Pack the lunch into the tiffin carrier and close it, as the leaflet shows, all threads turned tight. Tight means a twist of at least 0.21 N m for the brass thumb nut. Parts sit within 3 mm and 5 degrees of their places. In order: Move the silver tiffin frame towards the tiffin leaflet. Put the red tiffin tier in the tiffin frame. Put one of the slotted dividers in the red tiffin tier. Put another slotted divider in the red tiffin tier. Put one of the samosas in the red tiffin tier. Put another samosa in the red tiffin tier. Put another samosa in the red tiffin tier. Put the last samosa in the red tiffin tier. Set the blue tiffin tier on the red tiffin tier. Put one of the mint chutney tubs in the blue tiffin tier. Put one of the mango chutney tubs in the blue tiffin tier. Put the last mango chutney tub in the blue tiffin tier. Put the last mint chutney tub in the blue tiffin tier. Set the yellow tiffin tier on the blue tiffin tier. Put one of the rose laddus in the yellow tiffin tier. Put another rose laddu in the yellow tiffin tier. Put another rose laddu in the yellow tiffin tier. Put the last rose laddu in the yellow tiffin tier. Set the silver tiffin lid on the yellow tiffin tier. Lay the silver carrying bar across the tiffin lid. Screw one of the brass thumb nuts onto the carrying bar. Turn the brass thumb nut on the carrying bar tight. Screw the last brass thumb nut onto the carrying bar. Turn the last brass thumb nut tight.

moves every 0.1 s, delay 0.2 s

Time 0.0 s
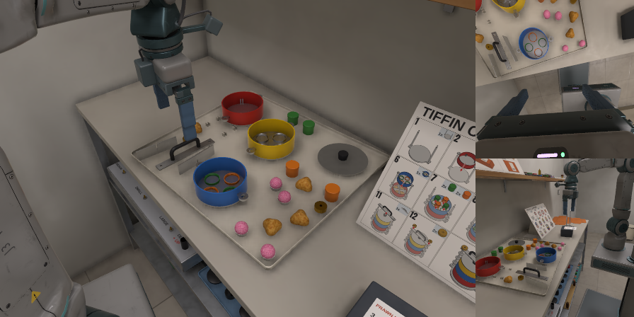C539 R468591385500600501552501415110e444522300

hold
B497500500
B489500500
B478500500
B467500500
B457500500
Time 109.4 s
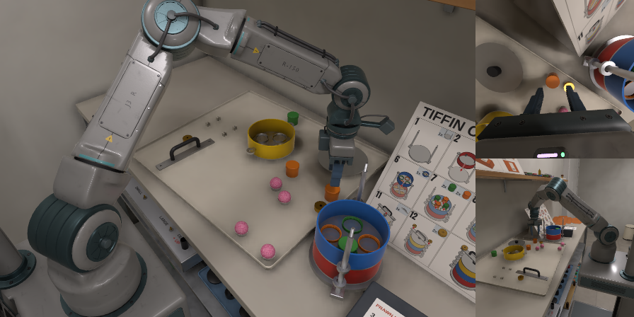C539 R550651408500600500486500401046e468558408

hold
hold
hold
R500506500
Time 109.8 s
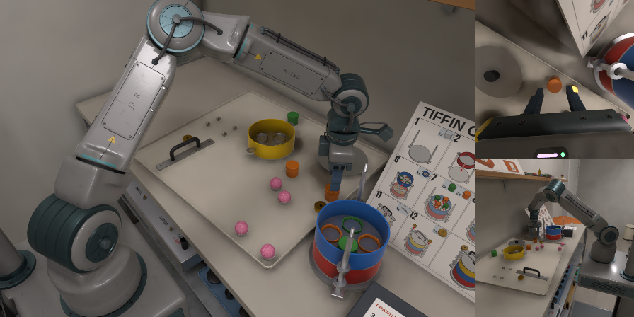C539 R550654408500600501485501401046e469560409

R500513500
R500518500
R499519500
R499515500
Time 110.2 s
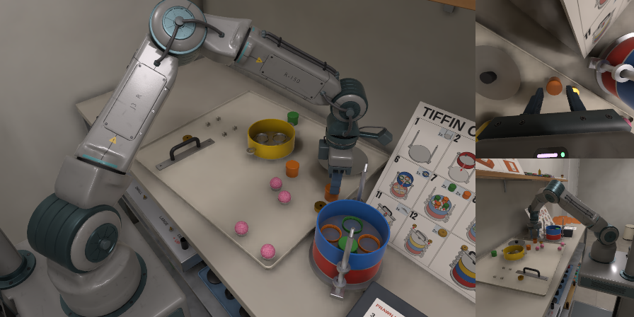C539 R550658408500600501485501401046e470561410

R500509501
R500504501
hold
hold
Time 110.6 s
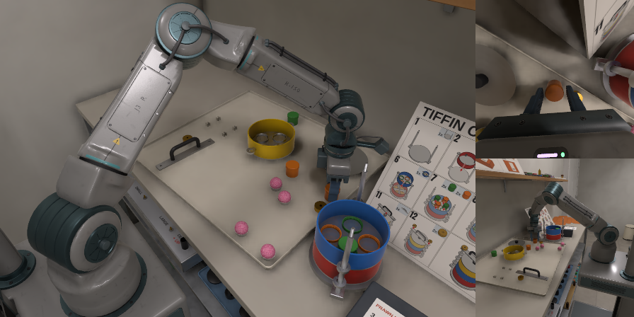C539 R550663409500600501485501401046e472564411

R500499500500500500497
R500499499500500500496
hold
R500500500500500500497
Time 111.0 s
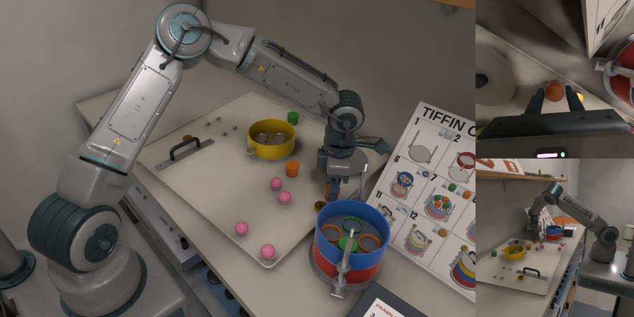C539 R550663409500600501485501401042e472564411

hold
R500500500499500500497
hold
R500500500500500500497
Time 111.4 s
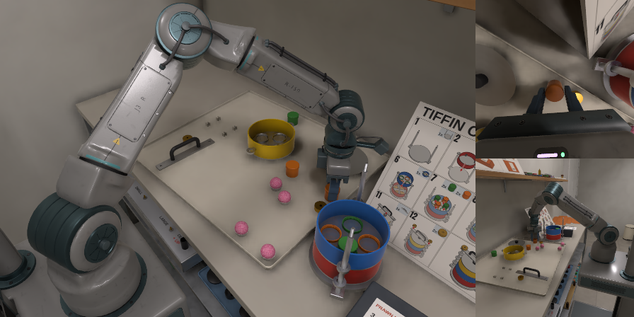C539 R550663409500600500485500401036e472564411

hold
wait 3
R500492500e497499501
R500481500e494494499
R500466499e491486494
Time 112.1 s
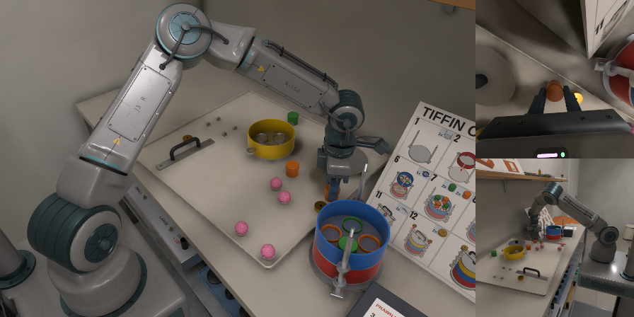C539 R550663409500600500485500401035e472564411

R499453495e488480490
R497446486500502500500
R494446475500503500500
R490456460500505500500
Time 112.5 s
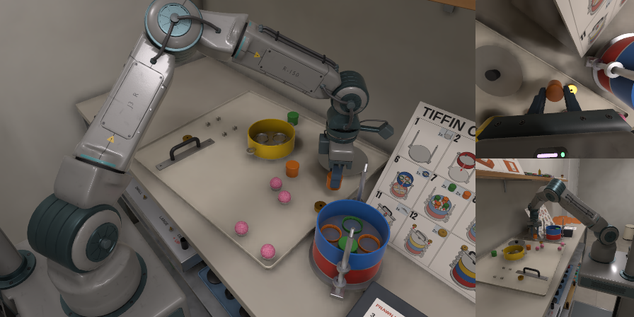C539 R550650408500600500485500401035e468558409

R488470448500506500500
R486487443500507501500e494482480
R486500443500507501500e499488484
R489508452500506500500
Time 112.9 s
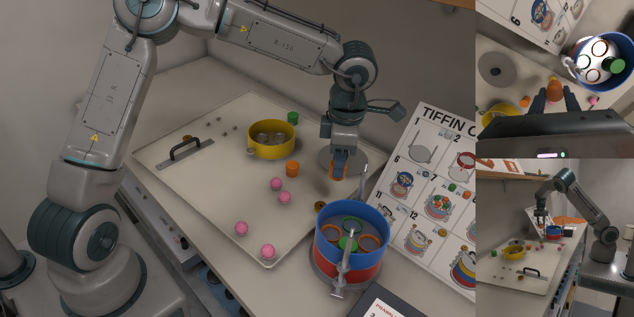C539 R546631392501600500478500402035e462546399

R491510463500504500500
R494508476499503500500
R497505487
R499502495
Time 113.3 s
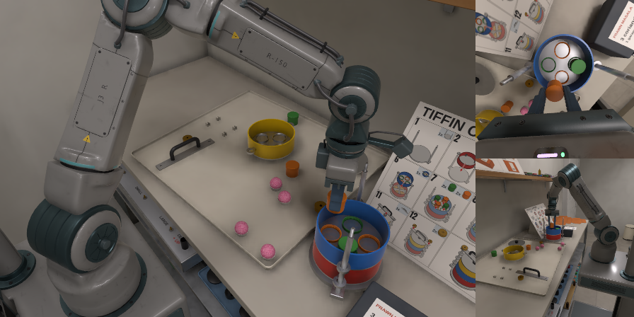C539 R542632371501600501470501405035e462542392

hold
hold
hold
R500506501
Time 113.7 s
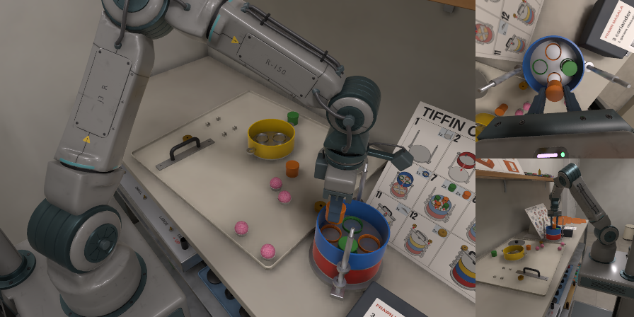C539 R541634367501600500469500405035e463541391

R500513500
R500519500
R500521500500501500500
R500519500
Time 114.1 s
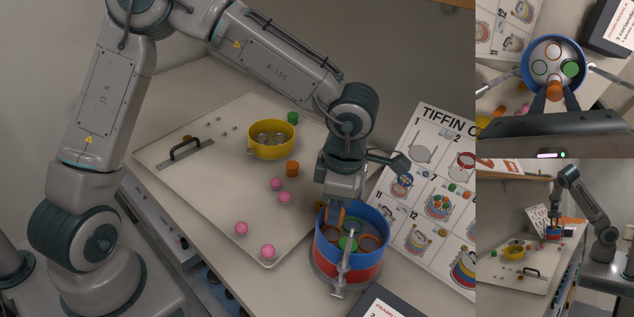C539 R541638367501600500469500405035e464542392

R500515500
R500510500e505506504
R500507501
R500504501
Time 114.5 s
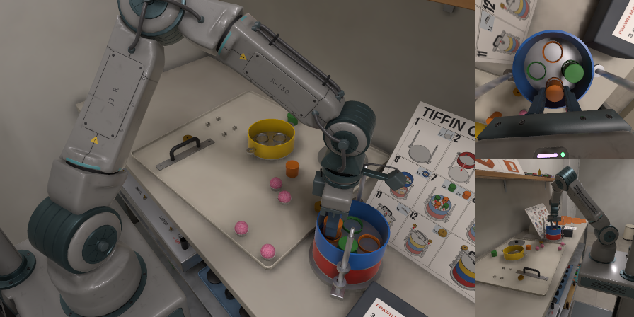C539 R541645367501600500468500405035e467545393

hold
hold
hold
R500500500500500500507
hold
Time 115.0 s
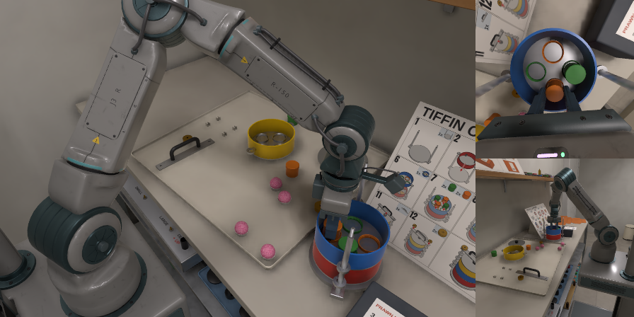C539 R541647368501600500468500405035e468546395

hold
hold
R500496500
R500488500
R499478505
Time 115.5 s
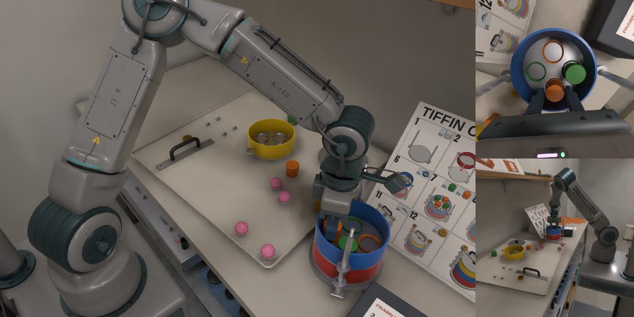C539 R541647368501600500468500405042e468546395

R497467513
R495474527
R491496545e482503517
R490514557500500501504e485511525
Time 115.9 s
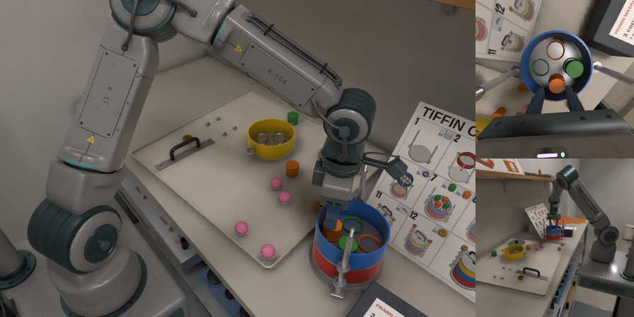C539 R540638370501600500468500405042e463543393

R489520561e487513526
R489521559e487514525
R489521558e487516524
R489520559e488518524
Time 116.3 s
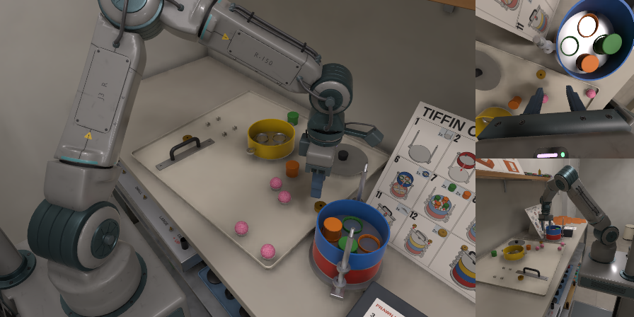C539 R536640392500600500468500405046e456546402

R489519558e489518523
R490517551e491517520
R492514540
R495510527
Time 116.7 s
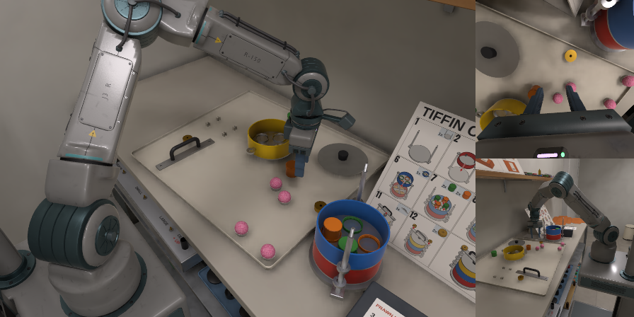C539 R531649418500600500468500405046e451554413

R498506516
R499502508
hold
R500500500
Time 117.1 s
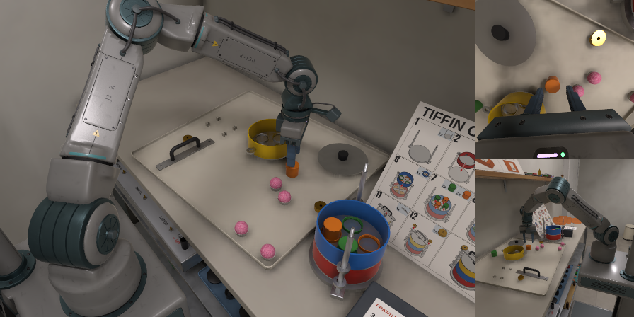C539 R528654431500600500468500405046e449559418

hold
hold
R500506500
R500512500500500499500
R500518500
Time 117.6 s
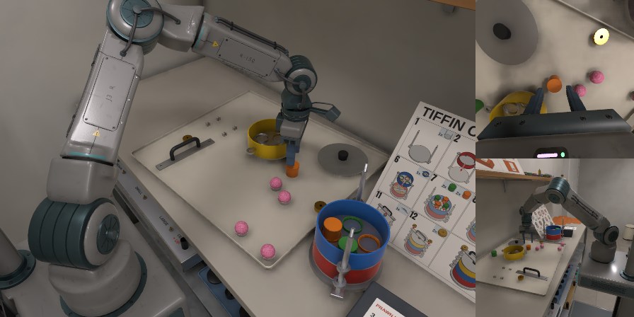C539 R528654432500600500468500405046e449559418

R500519500
R500515499500499500500
R500509500
R500504500
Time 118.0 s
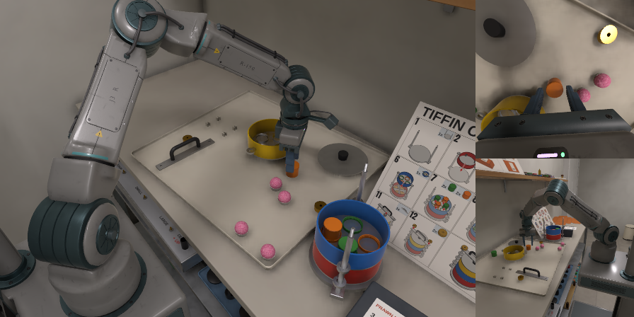C539 R528661432501600500468500405046e450561419

hold
hold
R500500500500500500497
R500500500
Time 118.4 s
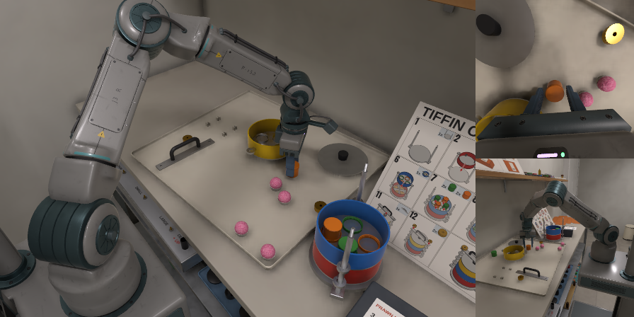C539 R528663432501600500469500405046e451562420

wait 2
R500500500500500500496
hold
R500500500500500500497
hold
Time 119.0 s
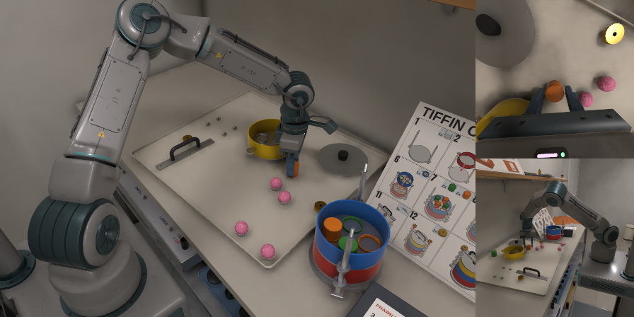C539 R528663432501600500469500405042e451562420

R500500500500500500497
hold
R500500500500500500497
hold
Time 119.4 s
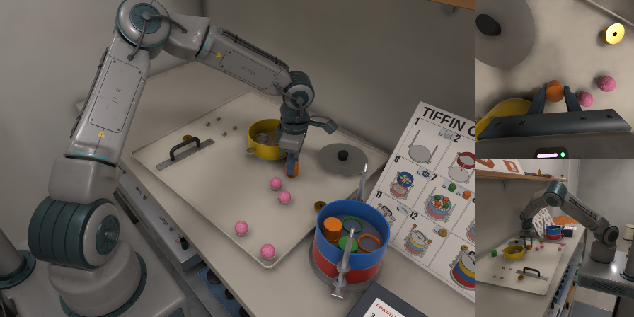C539 R528663432501600500469500405036e451562420

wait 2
R500493500
R500484499e494494497
R501470496e492488493
R502461491e492482488
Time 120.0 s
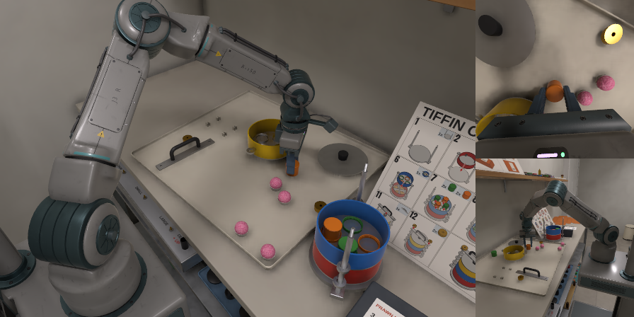C539 R528661432500600500469500405035e451562420

R505458477e495477482
R507462462e499476478
R509468452e503477476
R510473448e506479476
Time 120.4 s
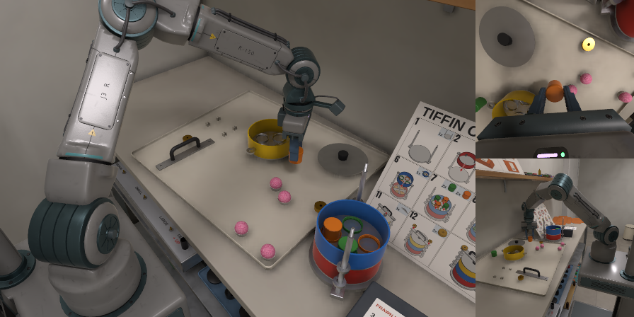C539 R529645425501600500469500405035e448555415

R510478445e508482476
R510483444e510485477
R511489443e513489479
R512495443e517492481
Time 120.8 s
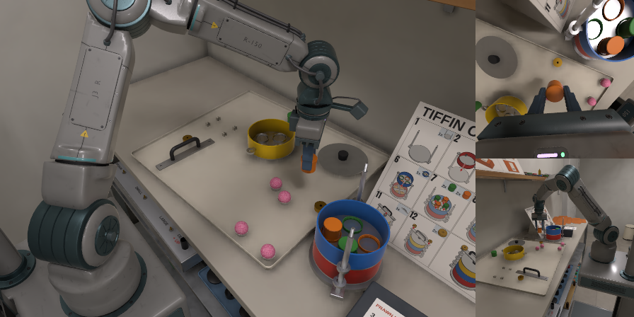C539 R534634402501600500469501405035e450545404

R516500443e523497483
R520504445e529502485
R529505453e536509488
R535503462e539514489
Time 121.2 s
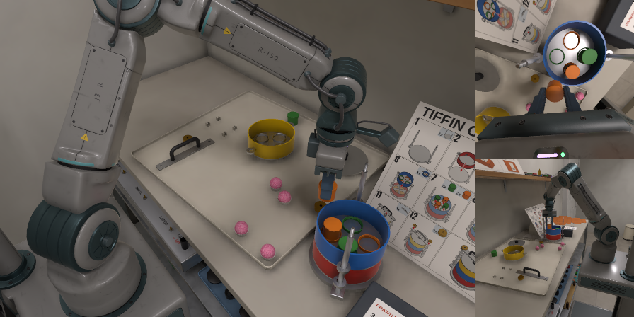C539 R540632377501600500469500405035e458542395

R534502473e534515491
R527501483e526513494
R518500491e516509496
R510500495e509505498
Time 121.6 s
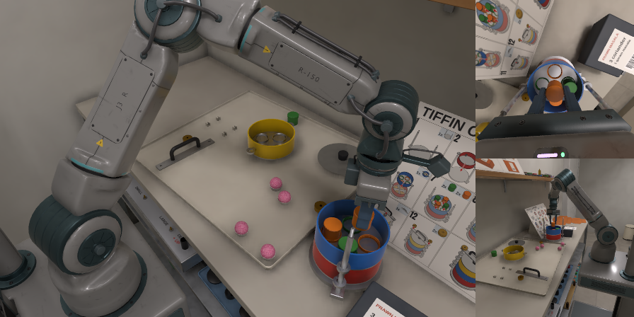C539 R554634362500600500469500405035e474547390

R504499498
R501499500
hold
hold
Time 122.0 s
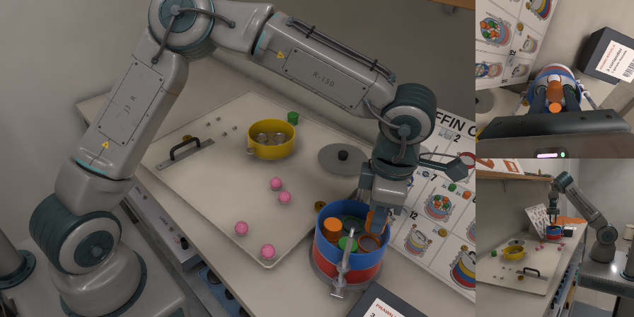C539 R558634361501600500469500405035e479550389

R500506501501501500500
R500513501
R500520500
R499522500
R499518500
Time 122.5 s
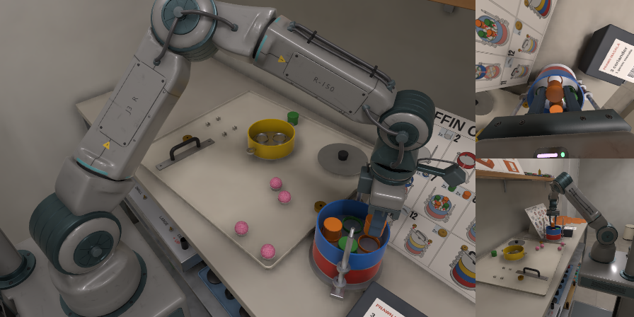C539 R558638361501600501468501405035e479550389

R500514500
R500511500
R500508500
R500504500
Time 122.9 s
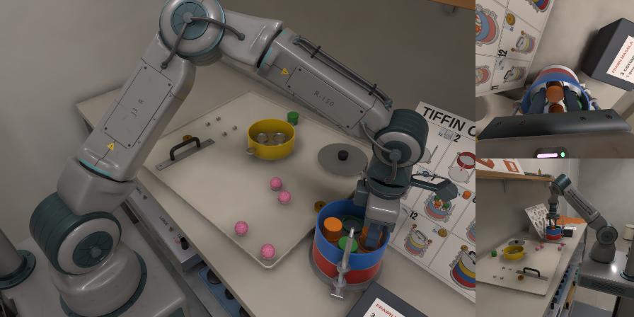C539 R558645361501600501468501405035e482553390

hold
hold
R500499500500500500507
hold
hold
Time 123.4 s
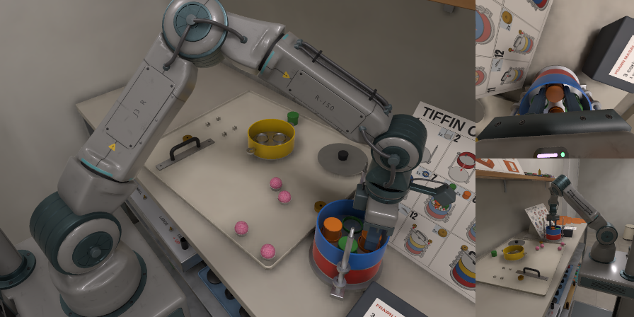C539 R558647361501600501468501405035e483554390

hold
R500499500
R500493500
R499484501e494496501
R494472502e486490501
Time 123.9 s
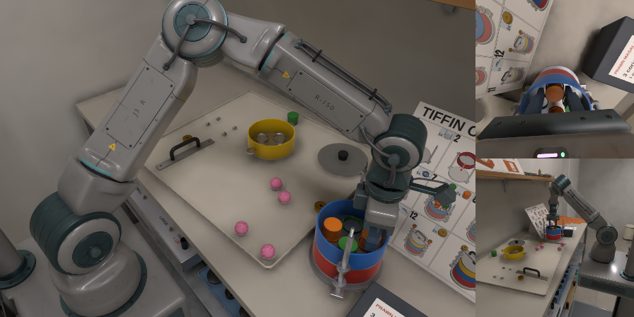C539 R558647361501600501468501405042e482553390

R487464505
R472471515
R459485527500501500504
R463495542500502500500e459486514
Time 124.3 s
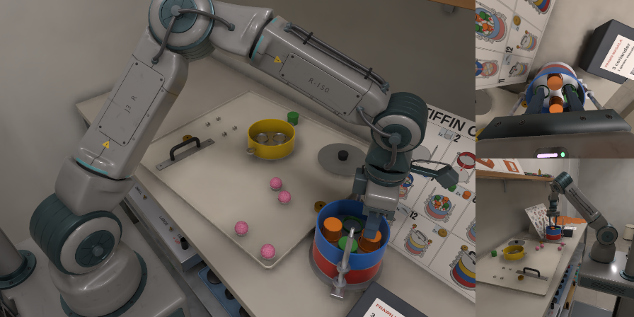C539 R556636362501600501468501405042e477549390

R476499552500504500500e468497520
R488501558500505501500e478505522
R494501560500505500500e485510522
R497502561501504500500e488513523
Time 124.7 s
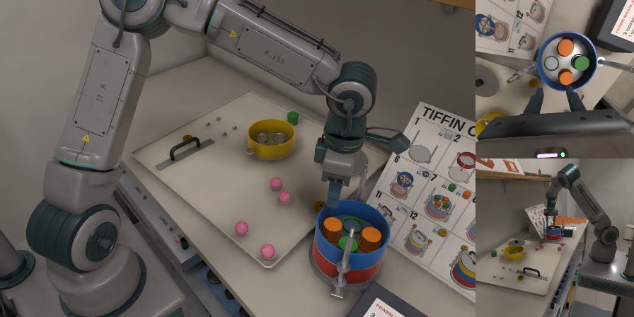C539 R541632378502600501465501406046e460542395

R497503561501505500500
R498505561501505500500
R498506561501505500500
R498508561501505500500
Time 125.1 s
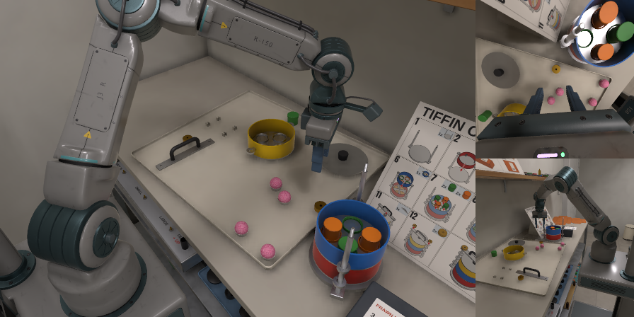C539 R538632405501600501458502409046e454548405

R498509560501505500500e498523523
R497511560501504499500e499525523
R497513559501504499500e501526521
R498515559501505500500
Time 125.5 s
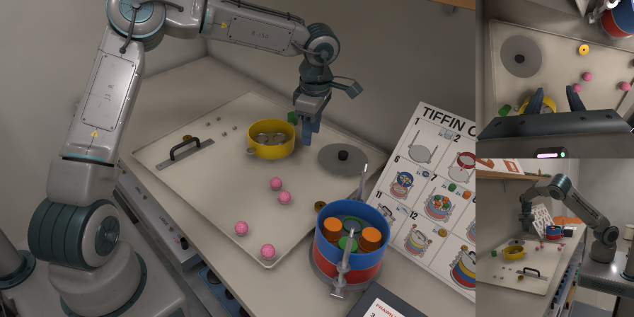C539 R537636431501600502451502413046e452556415

R498516558501505500500
R498518558501505500500
R498518557501505499500
R499519556501504499500
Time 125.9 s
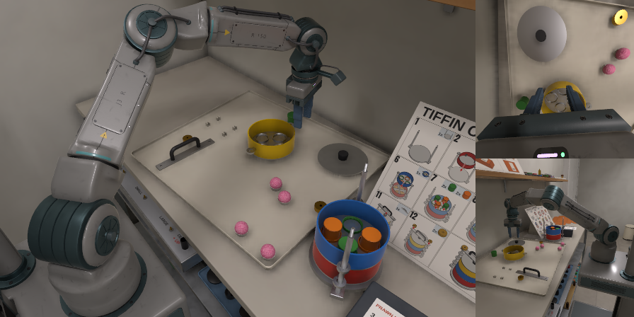C539 R535642457501600502445503416046e454569423

R499519553501504500500
R499516543501503500500
R500512532502502499500
R500506520502502499500
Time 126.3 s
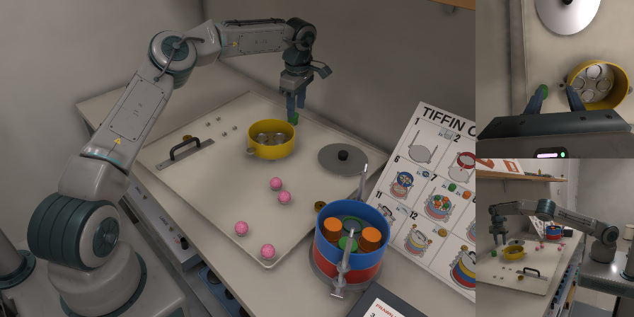C539 R534650481502600502440503420046e462584428

R501503511
R501501504
R500500501
hold
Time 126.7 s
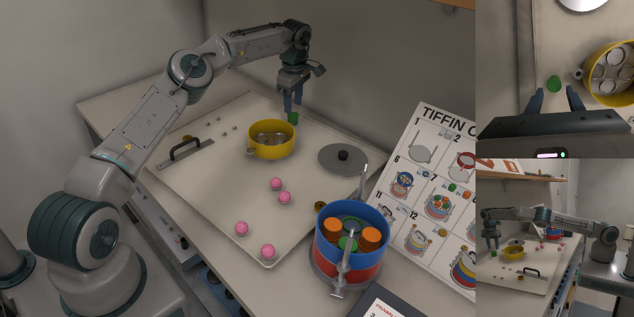C539 R533654491502600504438504422046e468593428

hold
R501506500
R501512500500500501500
R501517500499500501500
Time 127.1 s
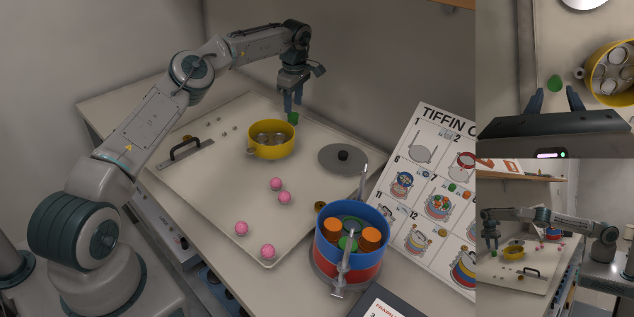C539 R533654492502600504438505422046e468593428

R501519500
R500515500
R500509500
R500504499
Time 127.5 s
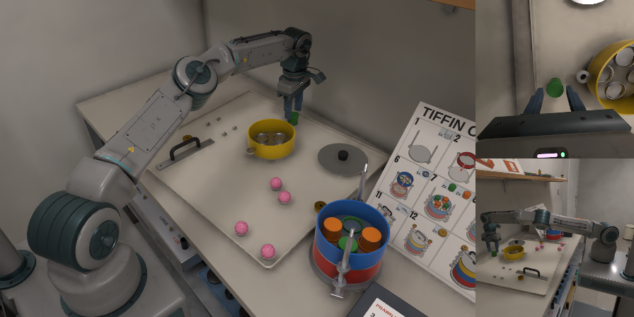C539 R534661492502600503438503422046e469597429

hold
hold
R500500500500500500497
R501500500500500500496
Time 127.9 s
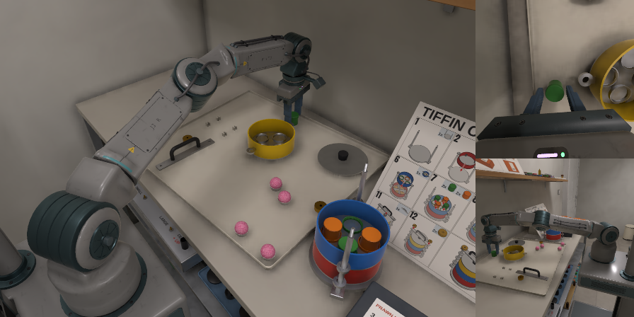C539 R534663492502600503438503422046e469598429

hold
R500500500500500500497
hold
R500500500500500500497
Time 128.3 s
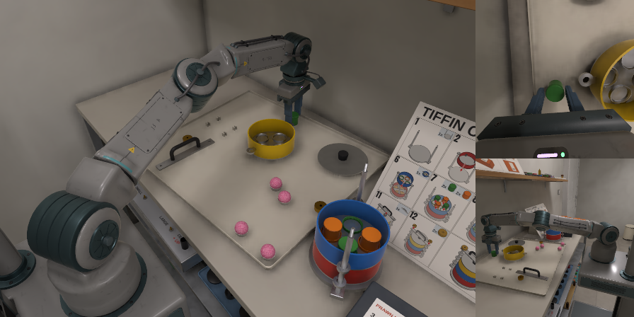C539 R534663492502600503438503422042e469598429

hold
R500500499500500500497
hold
hold
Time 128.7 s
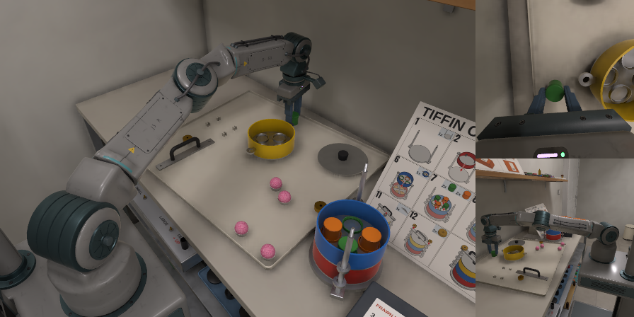C539 R534663492502600503438503422036e469598429

hold
hold
R500492500
R500482499e500496500
R500468494500502500500
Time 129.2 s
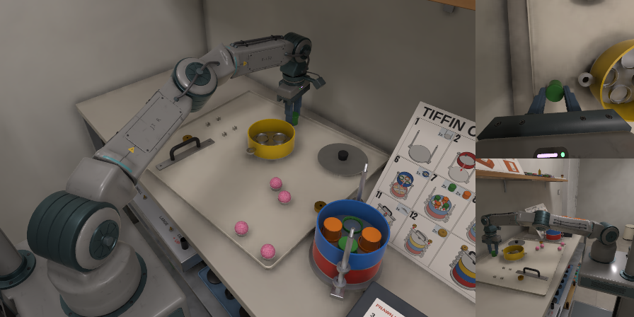C539 R534663492502600503438503422035e469598429

R500460486500504500500
R500465469500508500500
R499477453500512501500
R499484443500515501500
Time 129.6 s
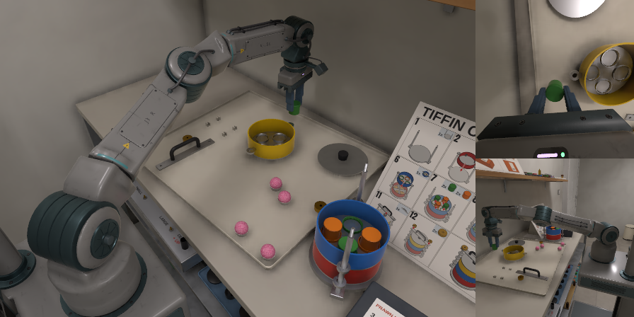C539 R534649487502600503434504425035e467591428

R500487439499516500500e473466493
R500488437499517500500e477471492
R500488438499517500500e482474490
R500488437499517500500e486475488
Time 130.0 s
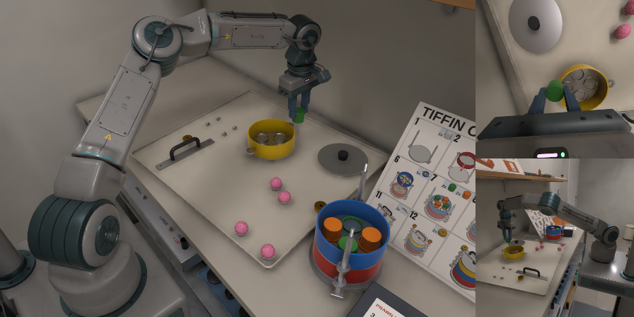C539 R534643463502600503419503441035e455574426

R500488437499517500500e490477487
R500488438500517500500e493480487
R501488437500517500500e496482487
R500488437499517500500
